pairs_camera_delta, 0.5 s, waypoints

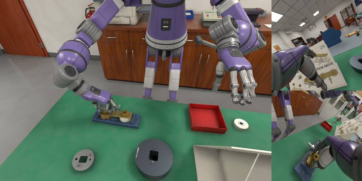R -136 84 643, 3 76 65, 100 -3 -2, 25, tips 15 27 124, 25 66 126, 7 68 124, -10 42 56. L 273 9 443, -4 96 27, 0 -27 96, 96, tips 15 12 123, 21 -106 124, 4 -106 125, -13 -107 122. Base. Camera 534, -5 -76 -65

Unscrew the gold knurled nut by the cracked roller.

R: position x=-1 y=-1 z=+1 rotation rx=+2.4 ry=+44.7 rz=+38.2 grip=+9 thumb thumb_x=+0 thumb_y=-5 thumb_z=+0 index index_x=-1 index_y=+5 index_z=-1 middle middle_x=+0 middle_y=+4 middle_z=+1 ring ring_x=+0 ring_y=-2 ring_z=+10 | L: position x=+0 y=+0 z=+1 rotation rx=+0.0 ry=+0.0 rz=-0.1 thumb thumb_x=+0 thumb_y=+0 thumb_z=+0 | base forward=+0 left=+0 turn_left=+0.0
